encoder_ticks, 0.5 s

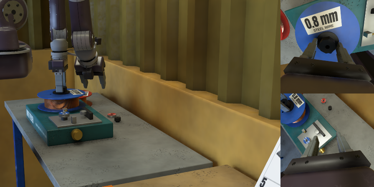R joints -21 17 53 104 138 36 5, 387 30 217, 34 55 -77, 85 -52 0, 54. L joints 28 51 6 123 56 0 72, 339 336 148, 1 1 -100, -41 -91 -1, 59. Torso joints 880. Base. Camera -93 -1454 527, 40 89 -22, 91 -41 0
1812,2246,2654,3232,3618,2458,2110,54,2361,2625,2113,3448,2687,2045,2865,59,880,0,0,2048

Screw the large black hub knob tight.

1812,2246,2654,3232,3618,2458,2110,54,2362,2649,2070,3471,2815,2045,2985,59,880,0,0,2048
